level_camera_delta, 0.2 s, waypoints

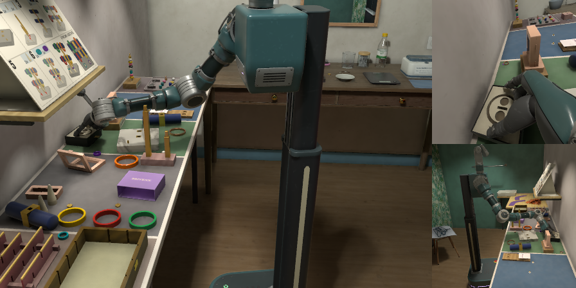R -510 656 1550, -70 69 18, 24 0 97, 59, tips 15 -4 125, 15 95 127, 6 45 63, -10 43 56, -22 41 51. Base. Camera 707, 0 42 91, 100 0 0

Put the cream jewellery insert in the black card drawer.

R501500500500500500498t500500500m500500500r500500500l501499501 B500500500
